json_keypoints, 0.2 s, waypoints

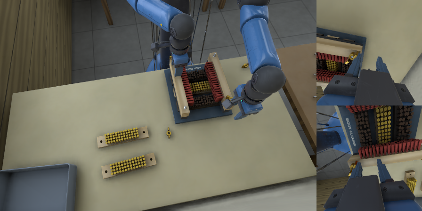R 330 -92 132, 0 0 -100, 100 1 0, 46. L 554 91 133, 0 -1 -100, 100 1 0, 46. Base. Camera 757 -233 789, -38 5 -92, 17 99 -1
{"right": {"points": [330.2, -91.8, 252.4, 296.8, -92.1, 132.5, 362.9, -91.2, 132.3]}, "left": {"points": [554.7, 91.5, 252.9, 587.5, 91.0, 132.8, 521.4, 90.3, 133.0]}, "base": [0.0, 0.0, 0.000]}

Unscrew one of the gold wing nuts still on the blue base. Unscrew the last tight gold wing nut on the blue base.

{"right": {"points": [318.2, -64.5, 253.0, 284.8, -67.6, 133.1, 350.6, -61.1, 132.9]}, "left": {"points": [542.0, 118.2, 253.2, 575.5, 121.2, 133.4, 509.7, 114.7, 133.1]}, "base": [-0.1, 0.0, 0.000]}
